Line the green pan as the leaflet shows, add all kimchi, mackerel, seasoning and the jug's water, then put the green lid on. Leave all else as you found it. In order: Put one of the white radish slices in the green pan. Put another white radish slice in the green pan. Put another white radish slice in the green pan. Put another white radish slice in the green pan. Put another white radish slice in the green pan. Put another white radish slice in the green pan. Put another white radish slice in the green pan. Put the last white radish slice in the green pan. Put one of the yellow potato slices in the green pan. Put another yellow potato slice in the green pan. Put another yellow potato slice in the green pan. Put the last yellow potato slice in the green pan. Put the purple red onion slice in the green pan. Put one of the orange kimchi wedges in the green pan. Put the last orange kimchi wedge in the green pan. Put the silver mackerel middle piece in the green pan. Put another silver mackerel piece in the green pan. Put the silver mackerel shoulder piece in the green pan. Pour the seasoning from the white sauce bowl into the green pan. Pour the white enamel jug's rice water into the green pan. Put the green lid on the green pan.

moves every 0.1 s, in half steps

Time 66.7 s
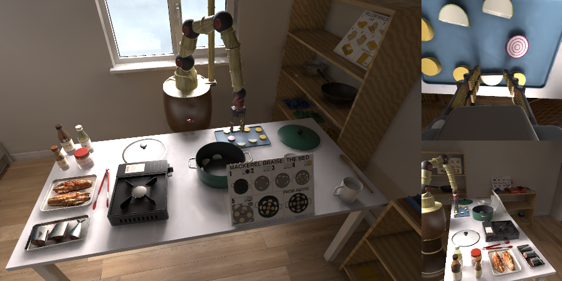C539 R549745580500600500403500474057e519577600

R496474497
R494458485498506501500
R491448469499512503500
R485446449501520502500
R478446432500526500500
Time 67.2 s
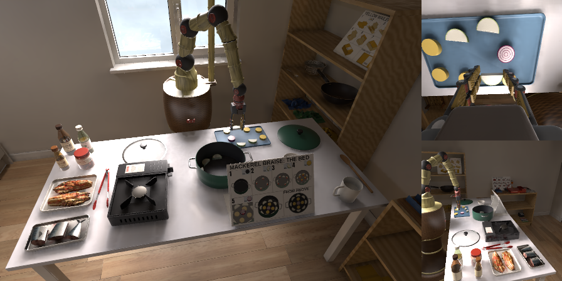C539 R547734572500600500401500485057e513570600

R476448423500528500500
R476448418500530500500
R476450415499532503500
R476450415499532503500
R476452415498532501500
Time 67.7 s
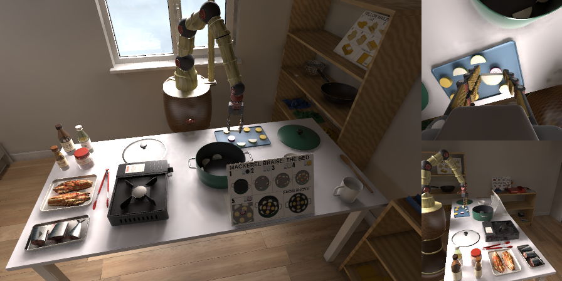C539 R541722551500600501401500511057e502565594

R476454414498532501500
R474462415498532501500
R475472412498532501500
R474484410500532500500
R475490407498530501500
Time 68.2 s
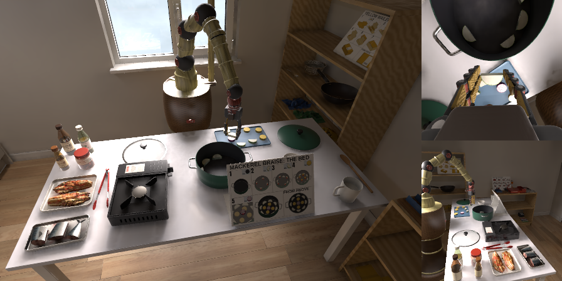C539 R535713527500600501409500541057e496566585

R475496416498528501500
R478496428498524501500
R483496450498518501500
R488496468498510501500
R495496487497504499500
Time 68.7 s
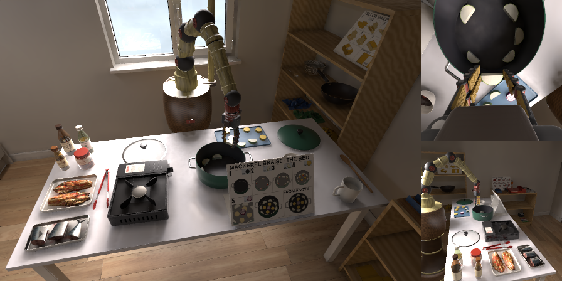C539 R530713509499600501418499558057e495571576

R498496496
hold
hold
R496506502
R496520502
